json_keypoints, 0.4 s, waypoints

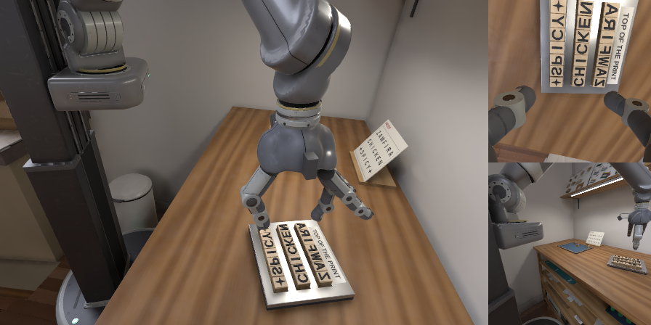R 444 -491 169, 9 -1 -100, 100 -3 9, 74, tips 0 -49 176, 30 122 160, 0 48 178, -30 120 161. Base. Camera 282 -809 484, 19 83 -53, 98 -20 5
{"arm": {"points": [433.1, -490.5, 288.2, 396.8, -489.7, 164.5, 490.6, -492.9, 172.8], "thumb": [0.0, -49.2, 176.3], "index": [30.3, 121.9, 159.6], "middle": [0.0, 48.4, 178.5], "ring": [-30.3, 120.0, 161.1]}, "base": [0.0, 0.0, 0.000]}

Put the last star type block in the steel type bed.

{"arm": {"points": [470.0, -424.9, 294.9, 418.6, -423.4, 174.5, 523.3, -427.2, 175.3], "thumb": [0.0, -55.2, 176.1], "index": [30.3, 125.2, 156.6], "middle": [0.0, 52.9, 178.3], "ring": [-30.3, 123.2, 157.9]}, "base": [0.1, 0.0, 0.000]}
